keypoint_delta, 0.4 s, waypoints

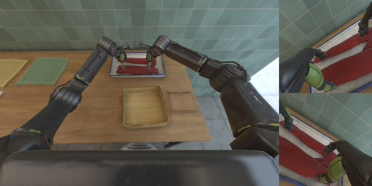R 61 465 543, -13 99 2, 2 -2 100, 71, tips 15 4 124, 24 89 126, 6 90 125, -10 40 66, -21 39 59. L -105 471 547, 13 99 2, -1 2 -100, 80, tips 15 1 124, 24 -94 125, 6 -94 125, -10 -40 66, -21 -39 59. Base. Head 0 57. Camera 541, 0 84 54, 100 0 0

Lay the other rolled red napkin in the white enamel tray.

R496552497495498493498500502t500500500i500500500m500500500r500500500l500500500 L503553496504498490506501499t500499500i500500500m500501500l501500500 B500500500
